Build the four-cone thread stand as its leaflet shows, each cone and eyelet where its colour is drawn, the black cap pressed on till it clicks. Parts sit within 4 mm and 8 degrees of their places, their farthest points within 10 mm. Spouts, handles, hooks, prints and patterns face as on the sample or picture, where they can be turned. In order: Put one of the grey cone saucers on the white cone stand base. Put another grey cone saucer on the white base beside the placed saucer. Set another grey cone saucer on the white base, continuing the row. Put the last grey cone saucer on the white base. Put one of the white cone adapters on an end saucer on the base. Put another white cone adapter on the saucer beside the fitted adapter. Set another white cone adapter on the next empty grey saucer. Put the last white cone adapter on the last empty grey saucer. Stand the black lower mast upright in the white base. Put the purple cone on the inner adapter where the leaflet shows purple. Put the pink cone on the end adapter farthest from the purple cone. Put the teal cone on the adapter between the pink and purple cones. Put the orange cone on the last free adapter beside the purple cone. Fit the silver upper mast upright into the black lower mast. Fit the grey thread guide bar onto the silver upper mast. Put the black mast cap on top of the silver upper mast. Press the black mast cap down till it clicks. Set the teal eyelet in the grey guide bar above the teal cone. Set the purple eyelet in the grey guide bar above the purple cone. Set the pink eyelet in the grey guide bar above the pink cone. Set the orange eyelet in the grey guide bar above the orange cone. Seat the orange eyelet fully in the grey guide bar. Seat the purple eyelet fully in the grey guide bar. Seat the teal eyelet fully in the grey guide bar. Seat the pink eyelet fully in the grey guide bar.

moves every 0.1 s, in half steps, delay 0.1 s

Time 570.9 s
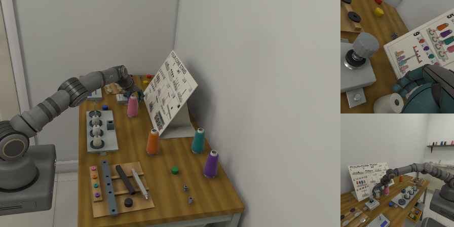C531 R470687586500600500573500569045t513510604i518568605m503568605e422631494

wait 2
R500498500t500503500i500497500m500497500
Rt500509500i500492500m500491500
Rt500512500i500488500m500488500
Rt500508500i500492500m500492500
Ri500497499m500499499
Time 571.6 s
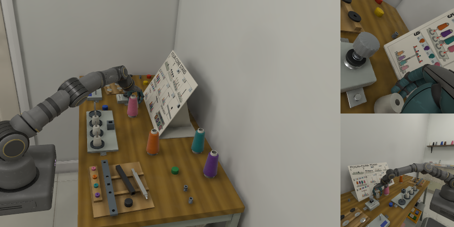C531 R470687586500600500573500569032t513517604i518561605m503561605e422631494

Rt501510498i500494499m500498499
Rt502517495i499490497m500495498
Rt501514496i499491498m500496499
R501496497t501511498m501495499
R501486497t500510498
